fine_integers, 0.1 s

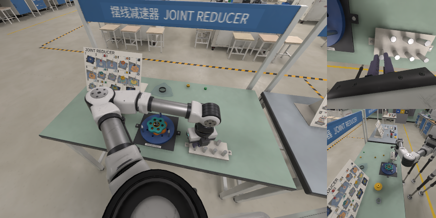R 484 -205 870, 0 0 -100, 0 -100 0, 15. Base. Head -9 49. Camera 248 -12 1422, 65 -10 -75, -15 -99 0
48446,-20452,87025,31381,-9,43,1456,0,0,0,-1487,8494

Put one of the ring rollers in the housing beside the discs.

49582,-19545,88806,31390,-5,44,3,0,-3,0,-1494,8494
